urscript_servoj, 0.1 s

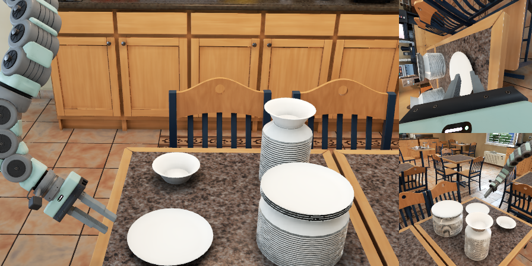R joints -16 15 33 -17 130 -27 -75, 482 -322 832, 80 -8 -60, -60 -23 -77, 28. Torso joints 553. Base. Camera 715 -1245 1581, 0 88 -47, 100 1 1
servoj([-0.2707, 0.2692, 0.5779, -0.2929, 2.2651, -0.4664, -1.3046])
rq_move(191)
set_torso([0.553])
set_base([0.000, 0.000, 0.0000])

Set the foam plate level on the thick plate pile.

servoj([-0.3454, 0.2165, 0.4150, -0.2924, 2.7783, -0.4861, -1.1778])
set_torso([0.580])
set_base([0.000, 0.000, 0.0001])
